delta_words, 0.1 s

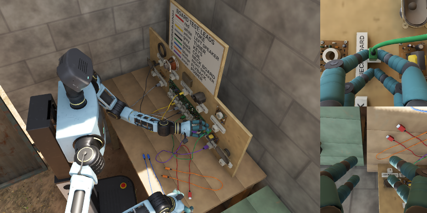R 98 1112 425, 48 82 31, -54 0 84, 50, tips 19 -33 131, 19 33 131, -19 33 131, -19 -33 131. L 240 1082 806, 100 -2 -4, 2 100 2, 7, tips 19 11 130, 19 -13 130, -19 -4 130, -19 7 130. Base. Camera 1318, 0 75 66, 100 0 0

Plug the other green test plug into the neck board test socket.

R right 0 open 1t500500501i500500500m500501500r500500500 L right 2 tipaway 0 close 7t500488495i501520490m500519490r500482490 B500500500
